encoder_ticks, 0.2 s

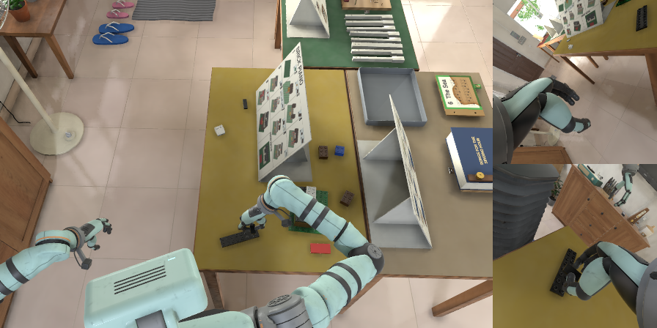R joints 34 67 -25 113 126 -91 -16, 405 -240 847, -13 -4 -99, 9 99 -5, 5, tips 15 26 90, 15 50 91, 5 37 58. L joints 52 80 -41 132 86 -69 52, 447 201 917, 0 0 -100, -82 57 0, 39, tips 12 -13 104, 18 -65 105, 3 -65 105. Torso joints 196. Base. Camera -40 -119 2014, 50 -11 -86, -22 -98 0
2438,2806,1766,3330,3481,1009,1869,5,15,26,90,15,50,91,5,37,58,2642,2958,1585,3547,3029,1260,2636,39,12,-13,104,18,-65,105,3,-65,105,196,0,0,2048

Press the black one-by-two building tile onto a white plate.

2385,2875,1830,3266,3562,989,1805,2,15,28,89,15,49,90,5,37,58,2643,2958,1585,3547,3029,1258,2636,39,13,-13,104,18,-65,105,3,-66,105,196,0,0,2048
